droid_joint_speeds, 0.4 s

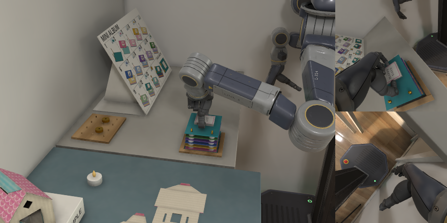R joints 2 -45 -4 142 2 -101 0, 102 -169 762, -65 4 -76, 76 7 -64, 96, tips 15 -12 123, 21 106 124, 4 106 125, -13 107 122, -28 104 102. L joints 79 62 -80 99 99 -92 -71, 372 270 854, 0 0 -100, 1 100 0, 30, tips 16 -17 107, 16 -78 108, 7 -45 63, -10 -43 56, -22 -42 51. Torso joints 510. Base. Camera 273 1249 1401, 19 -87 -46, -98 -21 0

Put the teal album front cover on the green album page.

[0.00, 0.00, 0.00, 0.00, 0.00, 0.00, 0.00, 0.00, 0.000, 0.000, 0.000, 0.000, 0.000, 0.000, 0.000, 0.000, 0.000, 0.000, 0.000, 0.000, 0.000, 0.000, 0.000, -0.03, 0.05, 0.07, 0.03, 0.06, -0.04, 0.07, 0.62, -0.004, 0.013, 0.014, -0.001, -0.009, 0.017, 0.000, 0.003, 0.011, 0.000, 0.006, 0.011, -0.001, 0.003, 0.010, 0.000, 0.000, 0.000, 0.000]
